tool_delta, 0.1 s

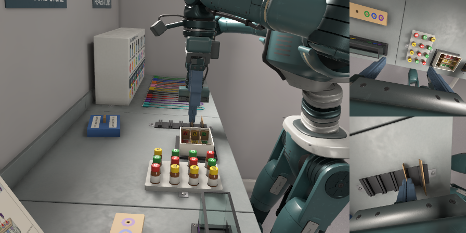R 85 392 1131, 0 100 1, 100 0 -2, 0. L 51 171 669, 0 100 0, 2 0 100, 110. Base. Camera 426, 2 32 95, 100 -5 0

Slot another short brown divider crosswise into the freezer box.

R500500490 B500500500
